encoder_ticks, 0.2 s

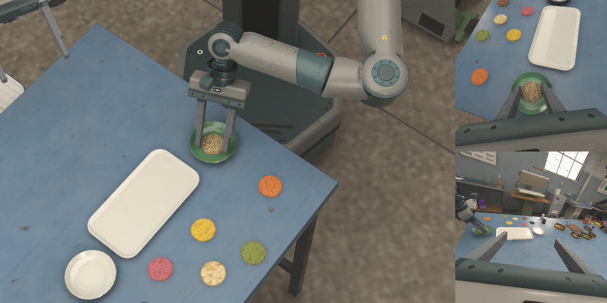R joints 6 42 46 126 -90 86 -24, 506 -457 1032, 80 51 -33, 57 -82 11, 128. L joints 74 10 -87 116 -135 98 90, 556 -81 820, 49 -10 -87, -19 -98 0, 54. Torso joints 616. Camera 1379 52 2363, -46 -6 -89, -8 100 -2
2118,2526,2572,3478,1020,3031,1779,128,2887,2156,1057,3363,512,3161,3068,54,616

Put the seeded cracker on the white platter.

2118,2526,2572,3478,1021,3031,1780,128,2889,2155,1060,3364,516,3164,3068,48,616
